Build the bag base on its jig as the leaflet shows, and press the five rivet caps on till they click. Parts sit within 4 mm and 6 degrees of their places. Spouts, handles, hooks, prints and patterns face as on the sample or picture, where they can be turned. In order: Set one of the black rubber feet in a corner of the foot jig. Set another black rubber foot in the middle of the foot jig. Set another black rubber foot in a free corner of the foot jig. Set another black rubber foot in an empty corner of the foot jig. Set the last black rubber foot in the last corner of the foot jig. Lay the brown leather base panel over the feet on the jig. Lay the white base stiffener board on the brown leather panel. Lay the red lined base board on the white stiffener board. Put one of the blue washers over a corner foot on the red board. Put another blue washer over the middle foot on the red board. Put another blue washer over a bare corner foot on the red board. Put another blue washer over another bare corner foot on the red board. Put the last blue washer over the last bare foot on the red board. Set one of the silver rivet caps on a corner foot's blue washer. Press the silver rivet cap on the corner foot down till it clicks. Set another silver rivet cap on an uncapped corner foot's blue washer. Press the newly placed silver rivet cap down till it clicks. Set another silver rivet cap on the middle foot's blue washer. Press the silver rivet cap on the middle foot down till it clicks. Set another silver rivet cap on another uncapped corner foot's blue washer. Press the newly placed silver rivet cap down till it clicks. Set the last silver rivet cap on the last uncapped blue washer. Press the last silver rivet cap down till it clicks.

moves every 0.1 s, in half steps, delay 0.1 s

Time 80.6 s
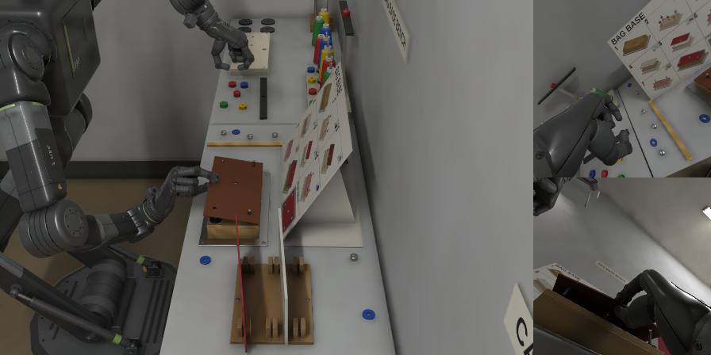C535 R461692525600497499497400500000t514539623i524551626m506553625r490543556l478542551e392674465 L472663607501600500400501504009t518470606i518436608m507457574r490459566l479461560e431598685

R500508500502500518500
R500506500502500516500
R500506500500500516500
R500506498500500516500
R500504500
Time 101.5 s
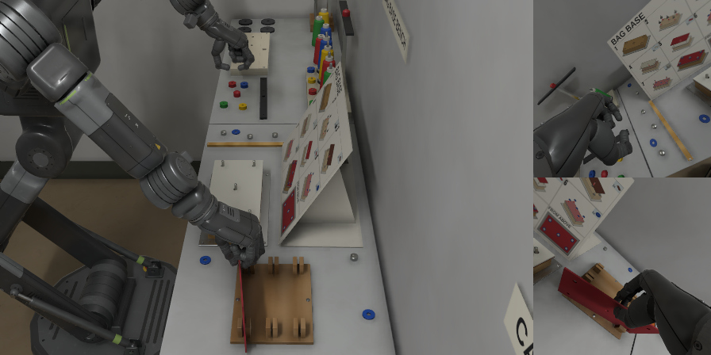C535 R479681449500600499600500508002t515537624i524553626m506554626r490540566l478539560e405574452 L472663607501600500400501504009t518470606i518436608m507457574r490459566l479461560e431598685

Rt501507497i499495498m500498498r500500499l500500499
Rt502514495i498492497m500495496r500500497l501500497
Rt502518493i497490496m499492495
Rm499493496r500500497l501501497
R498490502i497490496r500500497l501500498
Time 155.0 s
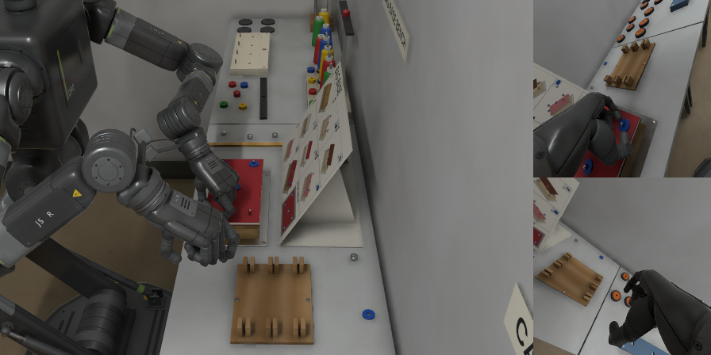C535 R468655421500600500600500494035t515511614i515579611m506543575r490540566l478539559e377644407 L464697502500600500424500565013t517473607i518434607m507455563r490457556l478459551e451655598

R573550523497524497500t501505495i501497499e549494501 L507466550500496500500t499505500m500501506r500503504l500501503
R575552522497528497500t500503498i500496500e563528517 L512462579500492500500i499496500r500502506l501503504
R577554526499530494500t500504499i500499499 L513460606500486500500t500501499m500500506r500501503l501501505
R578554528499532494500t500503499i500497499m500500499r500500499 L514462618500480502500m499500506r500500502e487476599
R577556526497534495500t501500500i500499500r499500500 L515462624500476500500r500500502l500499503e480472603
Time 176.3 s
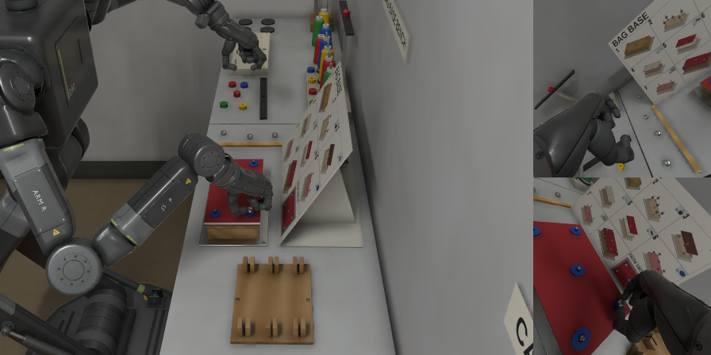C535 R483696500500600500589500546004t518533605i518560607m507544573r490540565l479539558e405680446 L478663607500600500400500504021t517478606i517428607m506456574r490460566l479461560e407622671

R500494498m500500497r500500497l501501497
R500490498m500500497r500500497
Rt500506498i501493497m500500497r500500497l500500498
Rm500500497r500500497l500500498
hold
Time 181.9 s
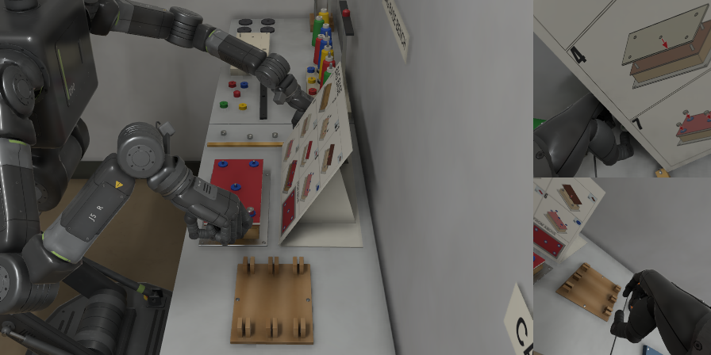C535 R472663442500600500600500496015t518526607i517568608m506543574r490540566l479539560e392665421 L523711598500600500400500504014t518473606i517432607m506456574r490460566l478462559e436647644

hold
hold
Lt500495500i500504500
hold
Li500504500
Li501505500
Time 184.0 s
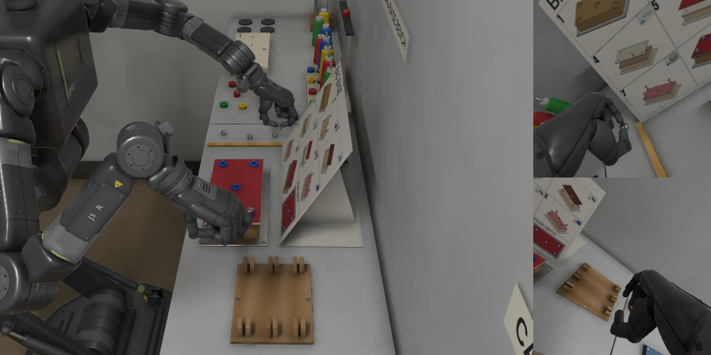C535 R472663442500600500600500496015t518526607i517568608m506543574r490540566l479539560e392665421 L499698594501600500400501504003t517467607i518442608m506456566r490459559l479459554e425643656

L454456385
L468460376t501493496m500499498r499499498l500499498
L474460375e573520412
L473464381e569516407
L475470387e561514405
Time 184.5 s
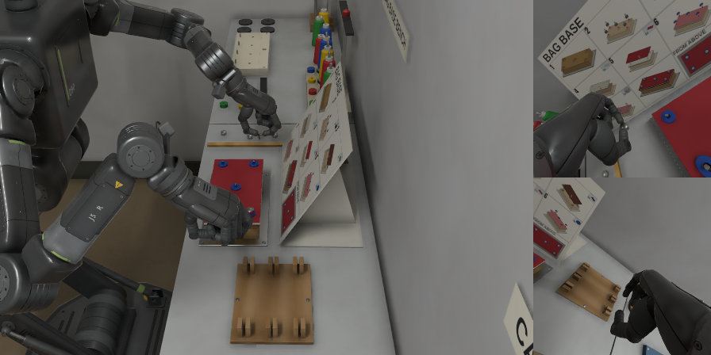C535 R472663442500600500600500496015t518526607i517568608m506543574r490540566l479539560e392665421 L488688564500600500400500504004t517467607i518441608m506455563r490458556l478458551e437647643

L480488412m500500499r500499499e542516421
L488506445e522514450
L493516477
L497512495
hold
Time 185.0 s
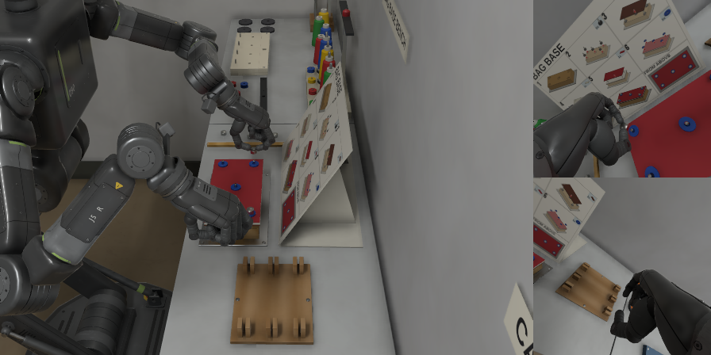C535 R472663442500600500600500496015t518526607i517568608m506543574r490540566l479539560e392665421 L485688548500600500400500504004t517467607i518441608m506455563r490457556l478458551e446651627

hold
hold
L500510502
L501524504
L499528504
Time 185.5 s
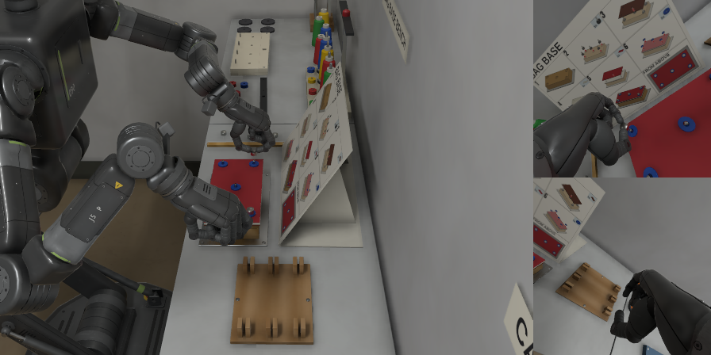C535 R472663442500600500600500496015t518526607i517568608m506543574r490540566l479539560e392665421 L485689548500600500400500504004t517467607i518441608m506455563r490457556l478458551e446651627

L498522502
L498518502
L498516502
hold
hold
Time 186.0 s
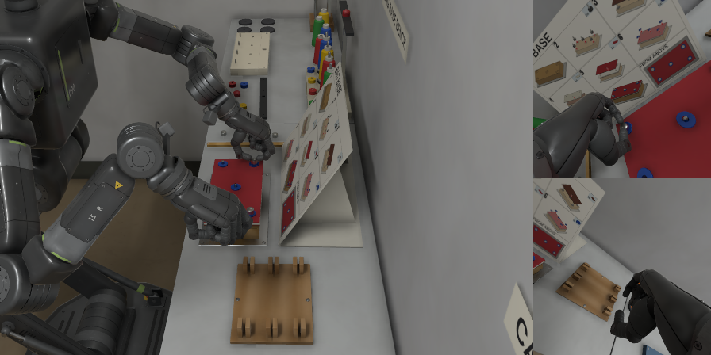C535 R472663442500600500600500496015t518526607i517568608m506543574r490540566l479539560e392665421 L485695548500600500400500504004t517467606i518441608m506455563r490457556l478458551e444654627

hold
L500502502t500497498i501504498
Lt499500500i500501500
Lt500501500i500499500
L500498502t500502500i500498500
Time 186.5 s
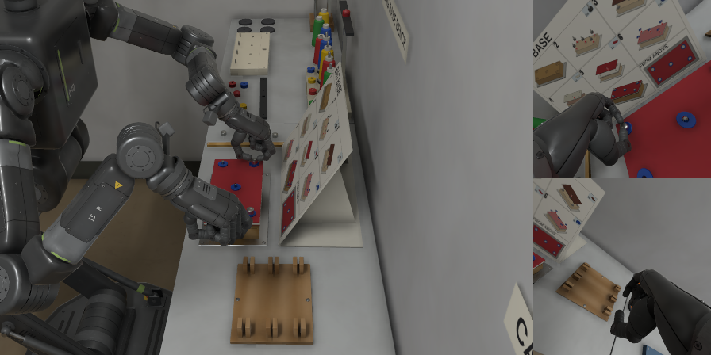C535 R472663442500600500600500496015t518526607i517568608m506543574r490540566l479539560e392665421 L485695548500600500400500504004t517467606i518441609m506455563r490457556l478458551e444654627

L498486502t500503501i499497500
L502474502t500504500i499497500
L516478500t500504500i499494499m500501504r500500503l500501503
L531494501t500502500m500502507r500501504
L539502502m500501509r500502507l501502506e509490494
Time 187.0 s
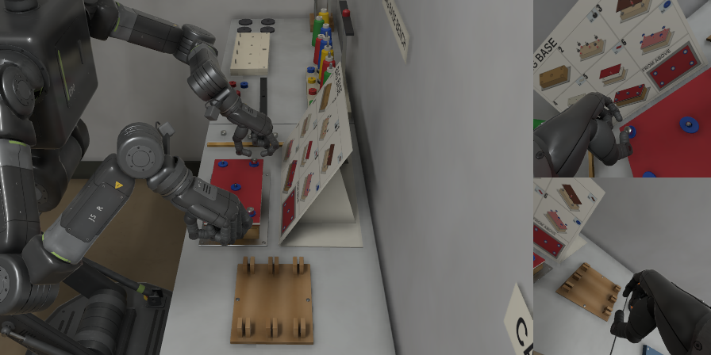C535 R472663442500600500600500496015t518526607i517568608m506543574r490540566l479539560e392665421 L488692548500600500400500504012t517472607i517434608m506457566r490458558l478459553e445653626

L537504502l500501503e509490494
L525512503m500499504r500500504l500500503
L509522502i500501500r500500502l500500502
L497530505m500500502r500500502
L495532505
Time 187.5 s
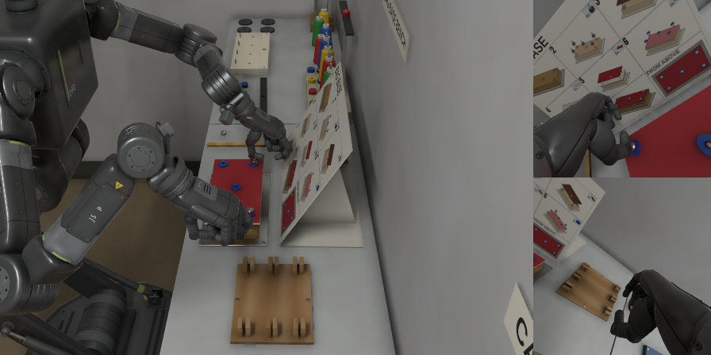C535 R472663442500600500600500496015t518526607i517568608m506543574r490540566l479539560e392665421 L494695548500600500400500504012t517472606i517434608m506456573r490459564l478460558e446652625

L493536508500498500500t501501501r500500502l500500501
L494540510t501502502
hold
Lt502504504l501501501
hold
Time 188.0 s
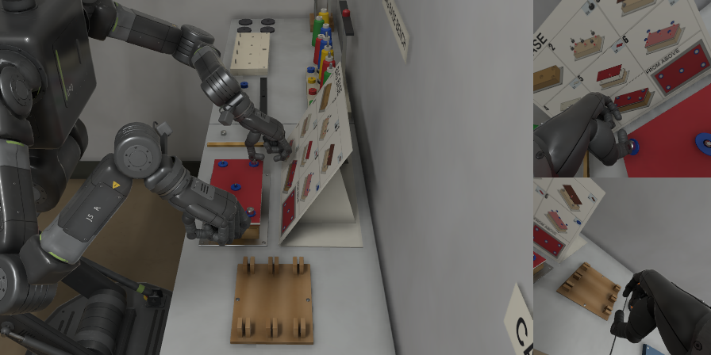C535 R471663442500600500600500496015t518526607i517568608m506543574r490540566l479539560e392665421 L493695548500600499400500504009t517469603i517434608m506457574r490459566l478460559e445653626

Lt502506506
L495538507
L495534507t501503505i500501500
L497512503t500500503i500502499r500500499l500500499
L496488501t501497501i501505498m500500497r500500497l500500498
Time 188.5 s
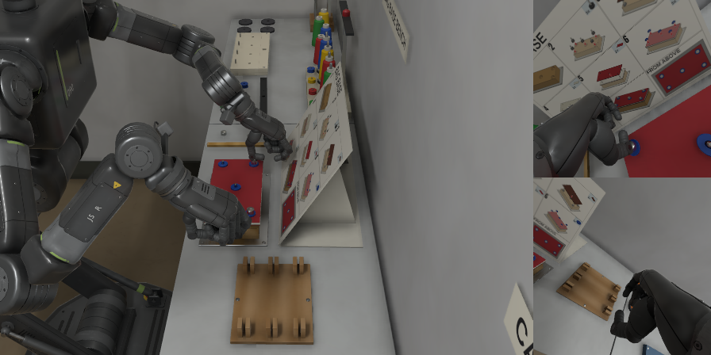C535 R471663442500600500600500496015t518526607i517568608m506543574r490540566l479539560e392665421 L493695548499600499400499504010t518470604i517434608m506457574r490459566l479461560e445653626

L485482499t500495499i501507497l501500497
L473484500t500502501i500499501m500500501r500500501l500500501e499494506
L462492502
L460496503
L470508503t500501501
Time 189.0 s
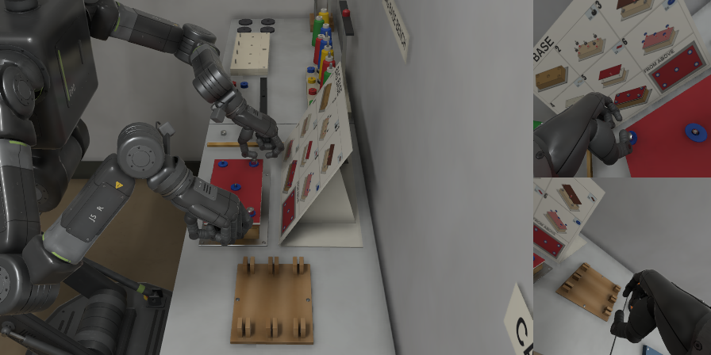C535 R472663442500600500600500496015t518526607i517568608m506543574r490540566l479539560e392665421 L488693548500600500400500503009t518470606i518436607m506457574r490460566l479461559e445652626

L484518502
L492514502
hold
hold
L500500502t500497500i500503500
Lt500495500i500505500
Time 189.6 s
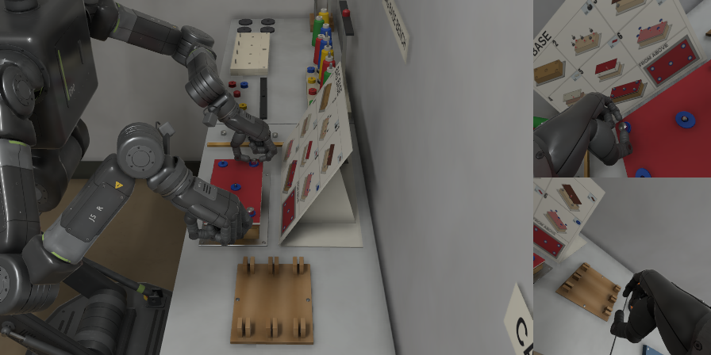C535 R472663442500600500600500496015t518526607i517568608m506543574r490540566l479539560e392665421 L485695548500600500400500503009t518470607i518435608m506457574r490459566l478461560e444654627

hold
Lt500502500i501505500
Lt500502499i500501499
Lt500499498i500502498m500500499r500500499l500500499
Lt501495498i501504498m500500497r500500497l501500497
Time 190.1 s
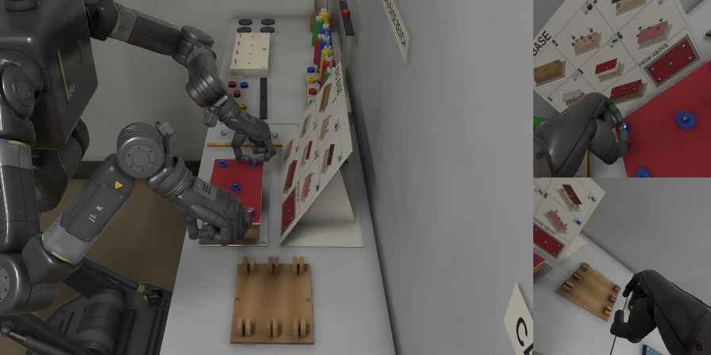C535 R472663442500600500600500496015t518526607i517568608m506543574r490540566l479539560e392665421 L485696548500600500400500503005t518469607i518440608m506457574r490459566l478461560e444654627

Lt501495498i501505498
Lt500497499m500500497r500500497l501499497
L498494500t500495498i501505498m500500497r500500497l501500497
L498490502t500494498i501506498m500500497r500500497l500500498
L500490502i501507497m500500497r500500497l500500498
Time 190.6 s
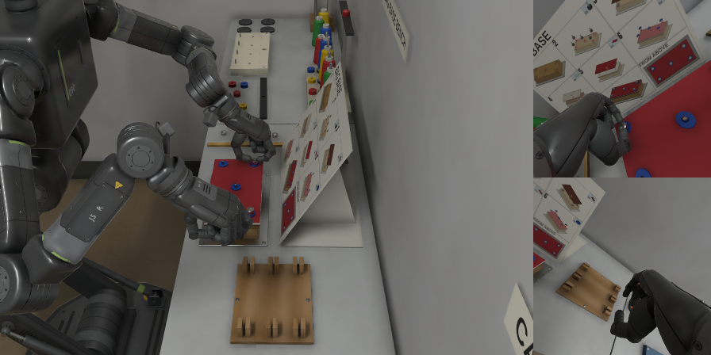C535 R472663442500600500600500496015t518526607i517568608m506543574r490540566l479539560e392665421 L485695548500600500400500503003t518467606i518441608m507457570r490460562l479460556e444654627

Lm500500497r500500497l500500498
Lm500500497l500499498
Lt501494497m500500497r500499497l500499498
hold
L498500502t500497498i500504498r500500499
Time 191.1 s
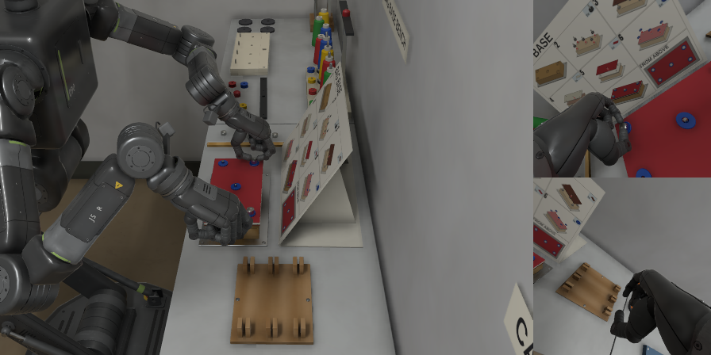C535 R472663442500600500600500496015t518526607i517568608m506543574r490540566l479539560e392665421 L485694548500600500400500503003t517467607i518441608m507457565r490459558l479460552e444654627

L498506502t499500500i500501500m500500502r500501501l500501501
L498508502t500501500i500499500m500500502
L498502502t500502501i500498500r500500501
L499496506t500503500i500497500
L501488512t500504500i500496500
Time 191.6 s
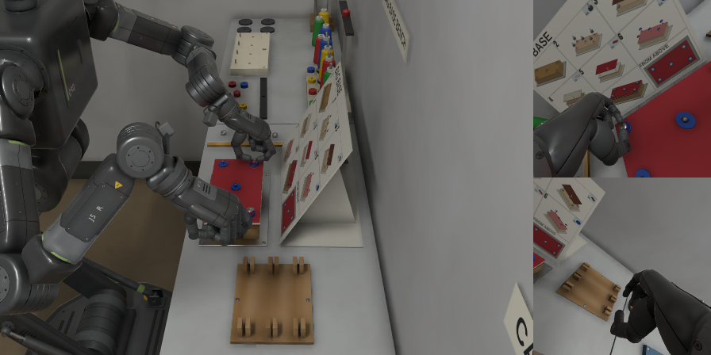C535 R472663442500600500600500496015t518526607i517568608m506543574r490540566l479539560e392665421 L485695548500600500400500503004t517468606i518440608m507457566r491460558l478460553e444654627

L507486533t500506500i499493500m500500503r500500502l501500502
L514492564t500504500m500500505l501501503
L521504594m500500506r499499504l500500504e464474578
L525512611r499500504l500500503e454470586
L526516617m500500503r500500504l500500503e445468586
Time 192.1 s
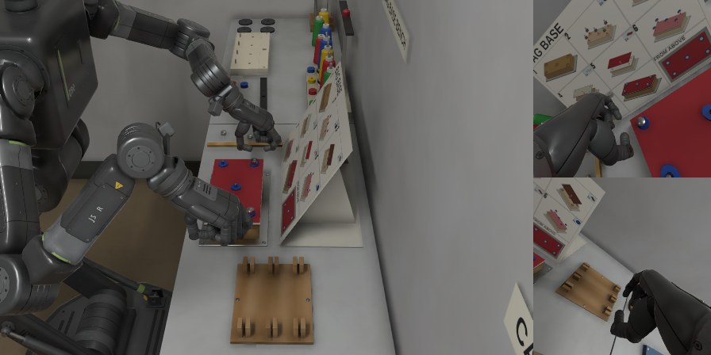C535 R472663442500600500600500496015t518526607i517568608m506543574r490540566l479539560e392665421 L488694562500600500400500503015t517474606i517432608m507457572r490459562l479461556e437649641

L527518619r500501503e442470579
L527520619r500500502l500500502e442468570
L527522619
L524522609
L520526592
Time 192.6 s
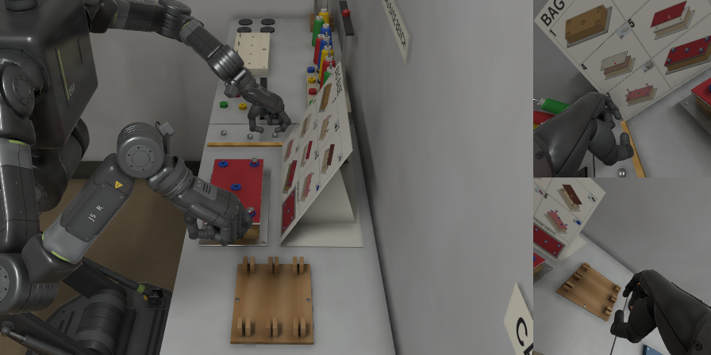C535 R472663442500600500600500496015t518526607i517568608m506543574r490540566l479539560e392665421 L496700592500600500400500503015t517474606i517432608m507457574r490460566l478461559e423642658

L515526566
L508522537
L503514516
L501508504
hold
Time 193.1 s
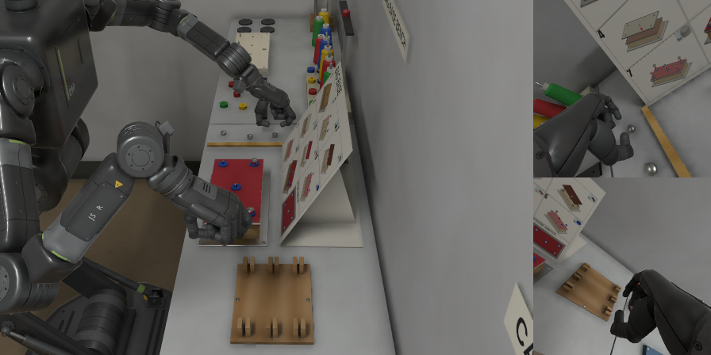C535 R472663442500600500600500496015t518526607i517568608m506543574r490540566l479539560e392665421 L498705604500600500400500503015t517474606i517432608m507457574r490460566l478461559e419641661

hold
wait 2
L500498498
hold
L502498498
hold
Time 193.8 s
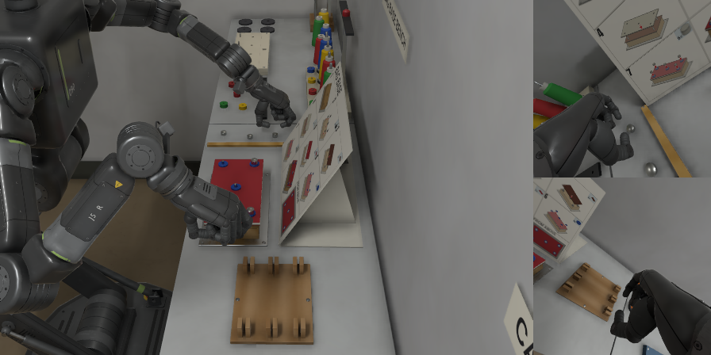C535 R472663442500600500600500496015t518526607i517568608m506543574r490540566l479539560e392665421 L498705604500600500400500503015t517474606i517432608m507457574r490460566l478461559e419641661

L500498500
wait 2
L500510500
L500522500
L498530500
L498526500
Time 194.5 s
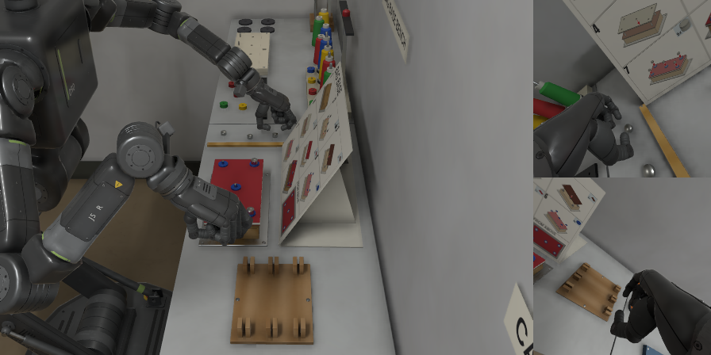C535 R472663442500600500600500496015t518526607i517568608m506543574r490540566l479539560e392665421 L499708604500600500400500503015t517474606i517432608m507457574r490460566l478461559e420642660

L498516500
hold
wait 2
Lt500495500i500505500
hold
Li501505500
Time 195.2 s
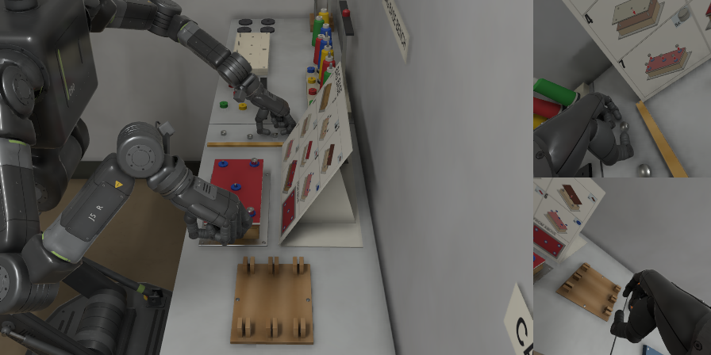C535 R472663442500600500600500496015t518526607i517568608m506543574r490540566l479539560e392665421 L498711604500600500400500503013t517473606i517433608m507457574r490460566l478461559e419644660

Lt500498500i501506500
Li501506500
Lt500498500i500506500
hold
Lt500499499i500502498
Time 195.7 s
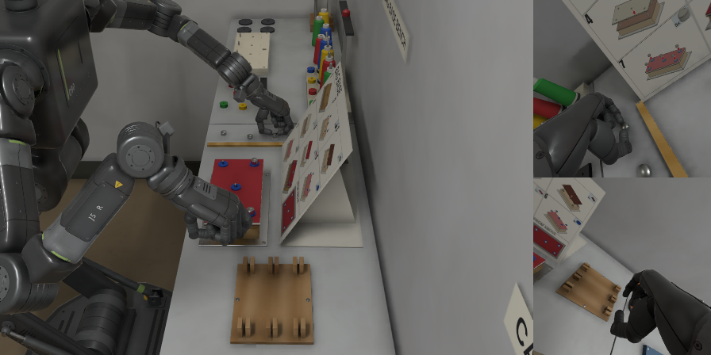C535 R472663442500600500600500496015t518526607i517568608m506543574r490540566l479539560e392665421 L498711604500600500400500503005t517469607i518442609m507457574r490460566l478461559e419644660

Lt501497498i501503497m500500497r500500498l501500498
Lr500500497
L500492500t501496498i501505498m500500497r500500497l501500497
L500480500t500497499m500500497r500500497
L496464482m500500497r500500497l500500498
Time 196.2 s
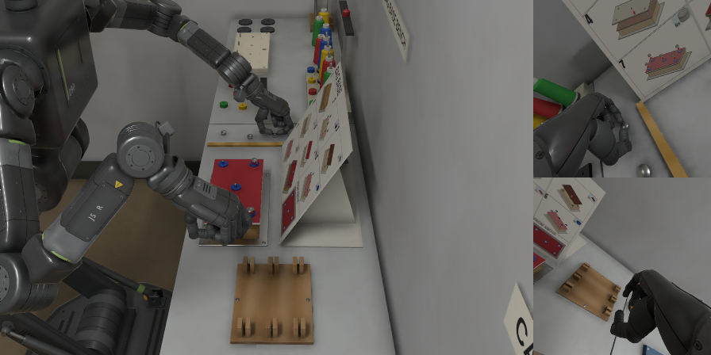C535 R472663442500600500600500496015t518526607i517568608m506543574r490540566l479539560e392665421 L498711604500600500400500503003t518467606i519442608m507457571r490460563l479461557e419644660

L488450456t500496498i501506497m500500497l500499498e517488494
L477446425t500495497i501507497m500500497r500499497l500499498
L470448400i501507496m500500497l501499498
L465456387
L465458381m500499498r500499498l500499498
